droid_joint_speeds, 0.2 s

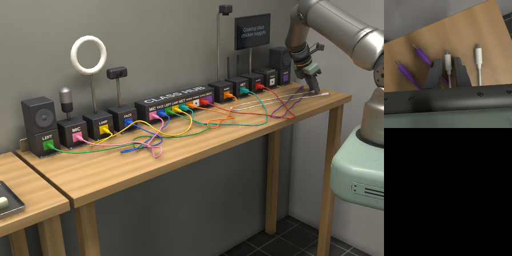R joints 37 68 -31 58 1 50 77, 413 -612 20, -27 -38 -88, -82 58 0, 20. Torso joints 502. Camera -73 1084 497, 50 -79 -35, -85 -53 -3

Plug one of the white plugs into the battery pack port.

[0.00, 0.01, 0.00, -0.01, 0.00, 0.00, 0.00, 0.82, 0.000]
